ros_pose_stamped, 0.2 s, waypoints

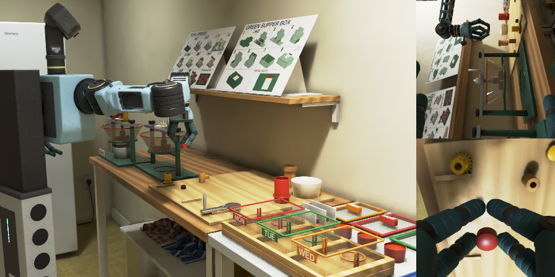R 333 -328 168, -1 -1 -100, 91 -41 0, 0, tips 19 -8 129, 19 9 129, -19 18 131, -19 -16 131. L 164 235 155, 21 -98 3, 3 -3 -100, 112, tips 19 66 131, 19 -66 131, -19 -66 131, -19 66 131. Base. Camera -824 -1454 448, 75 65 -16, 65 -76 -1
right_pose: {position: {x: 0.3334, y: -0.3281, z: 0.1678}, orientation: {x: 0.839, y: 0.545, z: -0.005, w: 0.001}}
right_gripper: {position: 0.0000}
right_thumb: {thumb_x: 0.0185, thumb_y: -0.0075, thumb_z: 0.1293}
right_index: {index_x: 0.0186, index_y: 0.0086, index_z: 0.1288}
right_middle: {middle_x: -0.0186, middle_y: 0.0181, middle_z: 0.1305}
right_ring: {ring_x: -0.0186, ring_y: -0.0158, ring_z: 0.1307}
left_pose: {position: {x: 0.1637, y: 0.2352, z: 0.1550}, orientation: {x: -0.066, y: 0.692, z: -0.714, w: 0.086}}
left_gripper: {position: 0.1117}
left_thumb: {thumb_x: 0.0186, thumb_y: 0.0661, thumb_z: 0.1310}
left_index: {index_x: 0.0186, index_y: -0.0661, index_z: 0.1311}
left_middle: {middle_x: -0.0186, middle_y: -0.0661, middle_z: 0.1311}
left_ring: {ring_x: -0.0186, ring_y: 0.0661, ring_z: 0.1310}
base: {forward: 0.0000, left: 0.0000, turn_left: 0.000}

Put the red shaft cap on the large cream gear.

right_pose: {position: {x: 0.3684, y: -0.2866, z: 0.2059}, orientation: {x: 0.839, y: 0.545, z: -0.001, w: -0.002}}
right_thumb: {thumb_x: 0.0185, thumb_y: 0.0043, thumb_z: 0.1234}
right_index: {index_x: 0.0186, index_y: -0.0083, index_z: 0.1202}
right_middle: {middle_x: -0.0186, middle_y: -0.0039, middle_z: 0.1215}
right_ring: {ring_x: -0.0186, ring_y: 0.0057, ring_z: 0.1207}
left_pose: {position: {x: 0.1635, y: 0.2353, z: 0.1550}, orientation: {x: -0.065, y: 0.693, z: -0.713, w: 0.085}}
base: {forward: 0.0000, left: -0.0001, turn_left: 0.000}
